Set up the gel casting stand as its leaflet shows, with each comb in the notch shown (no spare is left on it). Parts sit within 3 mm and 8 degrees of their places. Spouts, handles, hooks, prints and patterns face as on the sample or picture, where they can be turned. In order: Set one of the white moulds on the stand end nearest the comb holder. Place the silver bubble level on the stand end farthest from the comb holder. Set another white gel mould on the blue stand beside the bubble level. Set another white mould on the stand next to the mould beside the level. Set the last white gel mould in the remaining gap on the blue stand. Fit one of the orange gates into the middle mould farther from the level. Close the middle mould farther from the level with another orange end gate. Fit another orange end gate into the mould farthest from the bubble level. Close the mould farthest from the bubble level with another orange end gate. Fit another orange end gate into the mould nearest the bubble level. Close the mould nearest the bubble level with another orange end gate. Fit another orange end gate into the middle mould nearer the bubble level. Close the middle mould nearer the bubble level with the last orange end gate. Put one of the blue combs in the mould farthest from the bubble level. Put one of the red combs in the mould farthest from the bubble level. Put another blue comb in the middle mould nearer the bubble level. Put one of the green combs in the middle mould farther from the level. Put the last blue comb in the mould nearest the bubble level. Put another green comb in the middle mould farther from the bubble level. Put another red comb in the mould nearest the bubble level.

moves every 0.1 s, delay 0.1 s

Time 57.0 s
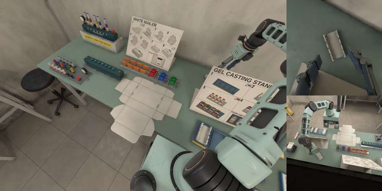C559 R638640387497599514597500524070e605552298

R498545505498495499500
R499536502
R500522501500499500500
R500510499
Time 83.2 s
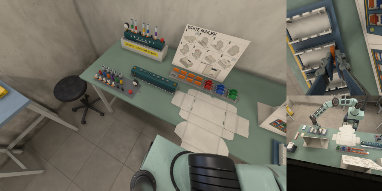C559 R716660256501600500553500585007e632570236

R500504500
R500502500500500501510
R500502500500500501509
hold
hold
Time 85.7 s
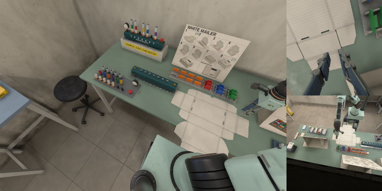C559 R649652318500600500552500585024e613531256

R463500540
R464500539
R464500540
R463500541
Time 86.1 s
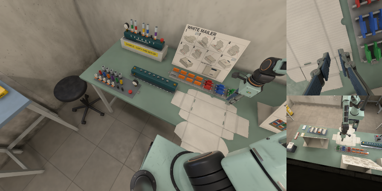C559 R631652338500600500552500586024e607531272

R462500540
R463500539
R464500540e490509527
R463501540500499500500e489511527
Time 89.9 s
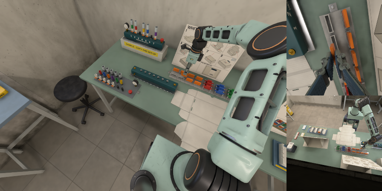C559 R580650390500600501550499587007e585544309

R534498458
R535500456
R534499456
R535499456499501500500e517486467
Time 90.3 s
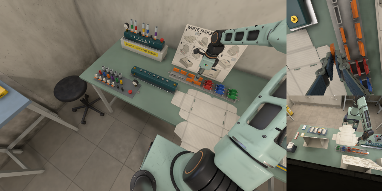C559 R596647369500600501550499587007e594531292

R534500458
R536500457
R534500457
R535500457500500500500
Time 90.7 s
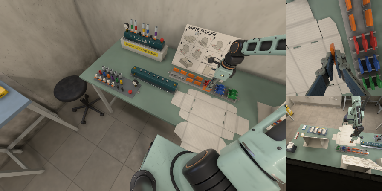C559 R609646353500600500550500586007e599528281

R534500458
R535500457
R535500456499501500500
R534500458
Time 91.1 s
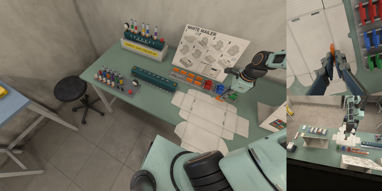C559 R624647334500600500550499586007e602524267

R534500458
R535500457e509501469
R535500457500501500500e509503469
R535500458e507503472
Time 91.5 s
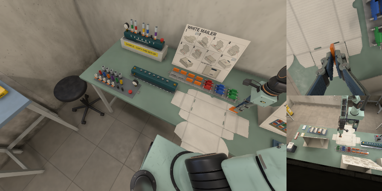C559 R641646313500600500551500586007e607523251

R534500458e506503475
R534500458
R535500457
R535500458
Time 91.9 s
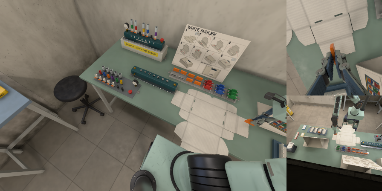C559 R657646294500600500552500586007e609525240

R534501458
R535500457
R535500458500501500500
R535500457
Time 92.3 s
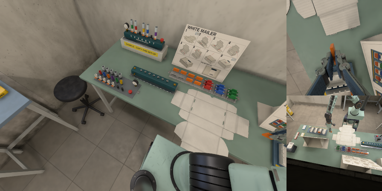C559 R670646277500600500552500586007e612529233

R534501458
R535500457
R535500458
R536501457
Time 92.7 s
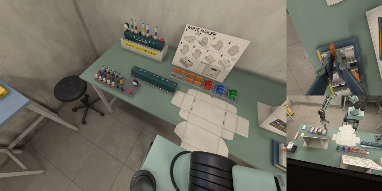C559 R685646259500600500552500585007e616536225

R535504458
R532507461e512528487
R523514472
R512519485
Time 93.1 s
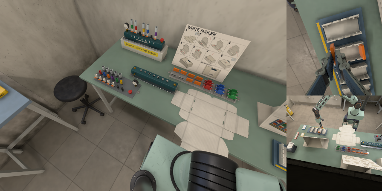C559 R700648240499600500553500585007e621547219

R505513495
hold
hold
hold
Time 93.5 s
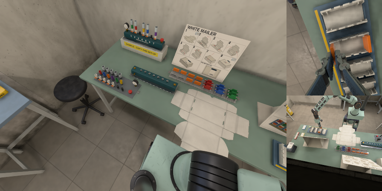C559 R703653236500600500553500585007e623552218

R501501501
R502503501500501500500
R501506501
R500507501
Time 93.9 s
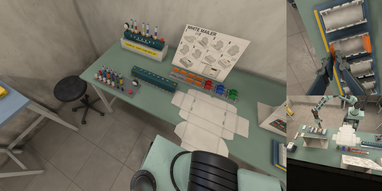C559 R703654236500600500553500585007e624553218

R500508500
R500510500
R500511500
R500512501
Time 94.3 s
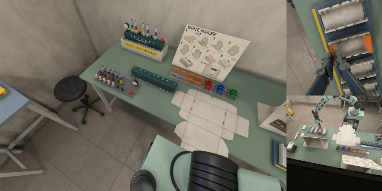C559 R704656236500600500553500585007e625554218

R499513501
R499512500
R500508500
hold
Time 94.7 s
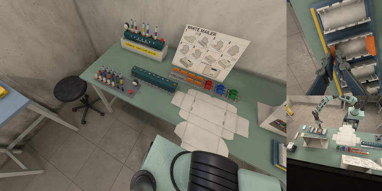C559 R704659236501600500553500584007e625556218

hold
R500504500
R500502500501500501510
R500501500501500501509
R500500500500500500500
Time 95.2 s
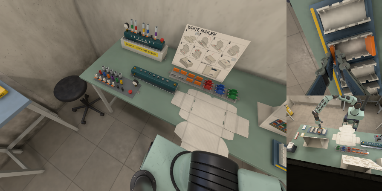C559 R704660236500600500553500584010e625556218

hold
R499498500
R500489499
R499478501500500500508
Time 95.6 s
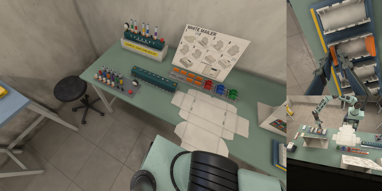C559 R703659236500600500553500585016e625556218

R493472510
R485472521
R476482531
R469493539
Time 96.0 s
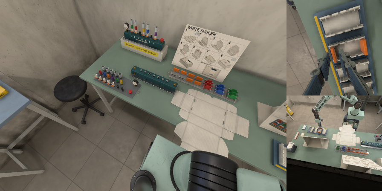C559 R700649241500600500553500585024e621547219

R466499543
R467500543e491482512
R467500543
R467500543
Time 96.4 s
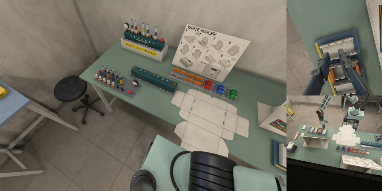C559 R687647259501600500553500585024e616537225

R466499544
R467500542500499500500
R467500542
R467500543
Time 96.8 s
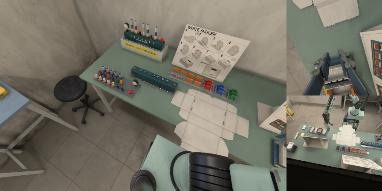C559 R672647278501600500553500585024e613530234

R467500544
R468500543
R467499542
R468499542
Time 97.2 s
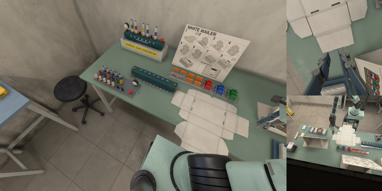C559 R656647299501600500553500585024e609525247

R467500543501499501500e497500522
R467500543e497501523
R466500543e495501526
R467500542500500500500e494502527
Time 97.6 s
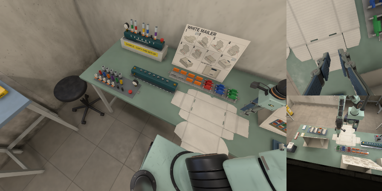C559 R643647316500600500552500586024e607525255

R467500543
R469500542
R468500543
R467501544500499500500
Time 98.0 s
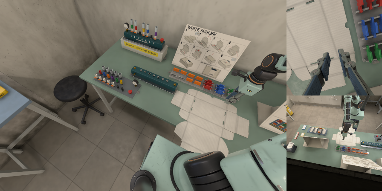C559 R627647337500600500552500585024e604527271

R468500543
R468500542
R467500543
R467501544
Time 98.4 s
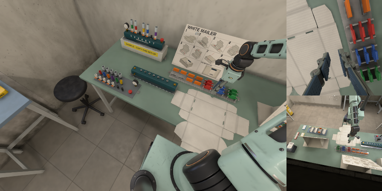C559 R614647354500600500551500586024e600530282

R467500543
R466500544e487517531
R467500544e486519531
R468501544501499499500e483520531
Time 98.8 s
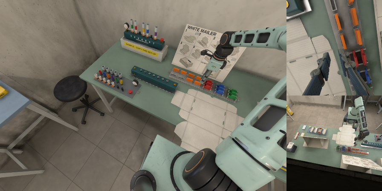C559 R600647373500600500551501586024e595536296

R467500544
R467500543
R467500543
R467502542
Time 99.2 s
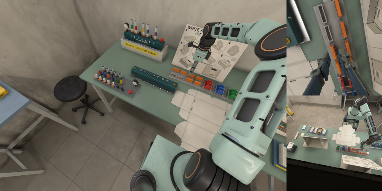C559 R584647394500600500551500586024e583549314

R468507542
R471514539501499500500
R482520525
R492522512
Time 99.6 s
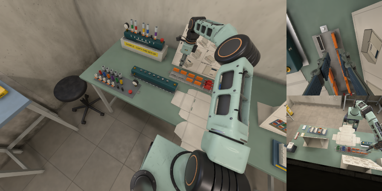C559 R570651411499600499550501587024e570567326

R499513504
R500504501
hold
hold
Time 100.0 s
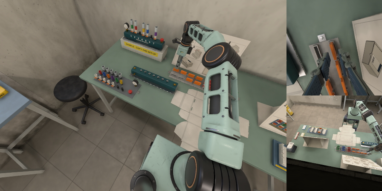C559 R569656413500600500550500587024e569569327

hold
hold
R499505500
R498511499
R498515499
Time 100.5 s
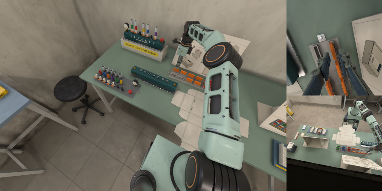C559 R569657413500600501550500587024e569569327

R500514500
R500510500
R500505500
hold
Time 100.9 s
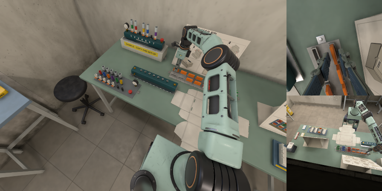C559 R569662412500600500550500587024e569572327

hold
R500500500500500500476
hold
hold
hold
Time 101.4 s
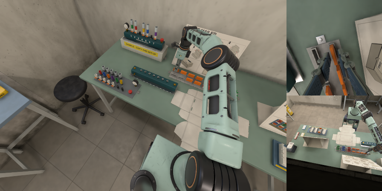C559 R569663413500600500550500587017e569572327

hold
hold
hold
hold
R500488500
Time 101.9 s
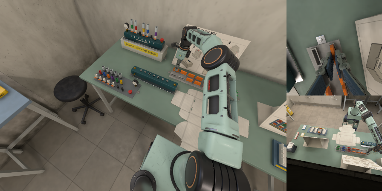C559 R569663413500600500550500587007e569572327

R502476499
R508465492
R515464482
R525473472e529462477
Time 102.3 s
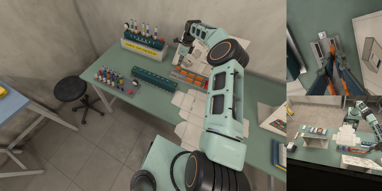C559 R571652410500600501550499587007e571565325

R532488464
R536497460
R536499459
R535500459
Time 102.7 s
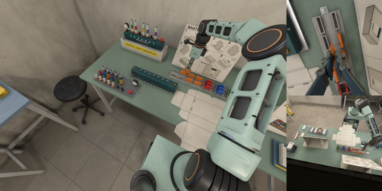C559 R587647392500600501550499587007e587546309

R534500461499501500500
R535500461
R535500461
R536500460e520488470
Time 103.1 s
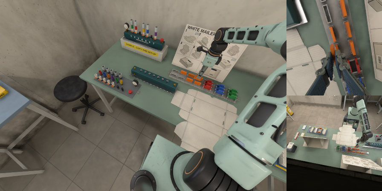C559 R602647375501600501551499586007e595537297

R535499460
R535500460499500501500
R535500460
R535500460
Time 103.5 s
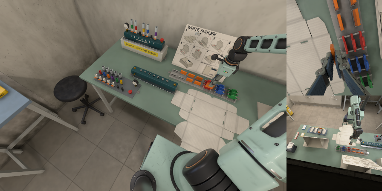C559 R618647357500600500550500586007e602533283

R536499461500501500500
R535500461
R536500460
R535500460
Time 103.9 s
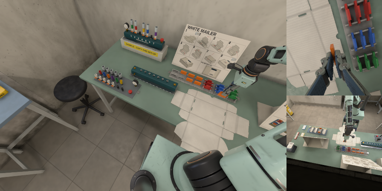C559 R631647342500600501551500586007e606530274

R535500460
R535500461e510501473
R535500461e510503473
R535500461499501500500
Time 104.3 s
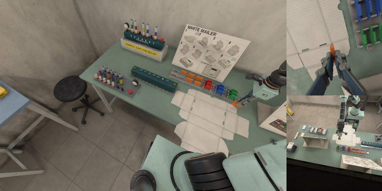C559 R647646324500600500551500586007e610529262

R535500461
R535500461
R535500460
R536500461
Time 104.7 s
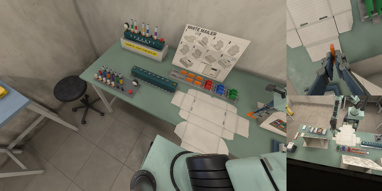C559 R662646307500600500552500585007e613531251

R535501462
R535501461
R536500460
R535500461
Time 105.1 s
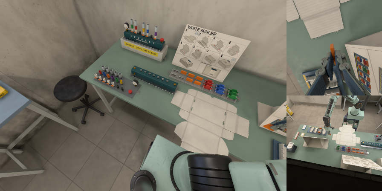C559 R680646287500600500552500585007e618536240

R535501461500501499500e511517480
R534503462e511519481
R532507464e511521487
R523514476e509519493
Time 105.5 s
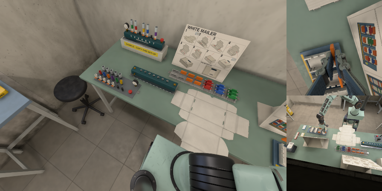C559 R695648270500600500553500585007e623545233

R512518488e507514498
R504512496
hold
hold
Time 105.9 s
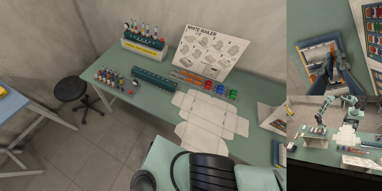C559 R698653267500600500553500585007e625549232

R500500500
hold
R501504500
R501507501
R501509501
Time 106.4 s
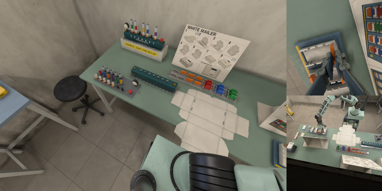C559 R698654267500600500553500585007e625550232

R500509500
R500511500
R500512500
R500512500
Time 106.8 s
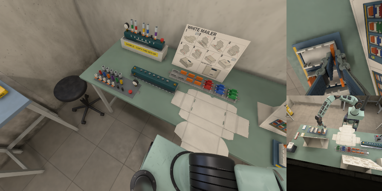C559 R698657267501600500553500585007e626551233

R500512500
R500509500
hold
hold
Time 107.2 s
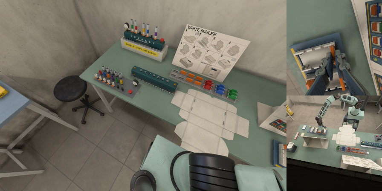C559 R698660267501600500553500585007e627553233

R500504500
R500502500500500501510
R500501500500500501509
hold
hold
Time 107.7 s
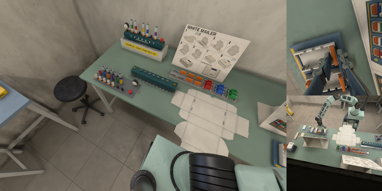C559 R698660267500600500553500585016e626553233

R500498500
R500489500
R498478502500500500508
R491471510
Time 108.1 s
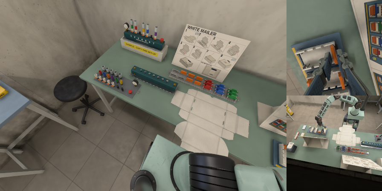C559 R698657267500600500553500585016e626552233

R481472520
R471482531
R464493538500499500500
R463500540
